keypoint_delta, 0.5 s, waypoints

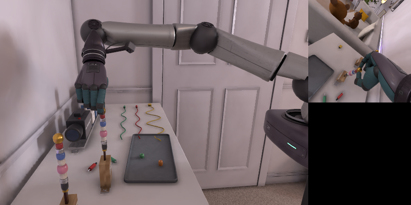R -140 185 526, 0 100 0, 17 0 -99, 7, tips 17 31 106, 18 62 108, 7 44 74, -10 41 66, -22 39 60. Base. Camera 401, 0 28 96, 100 0 0

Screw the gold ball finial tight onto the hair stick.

R499500501514501493487501510t502512494i502487494m500500495r500500495l501501497 B500500500
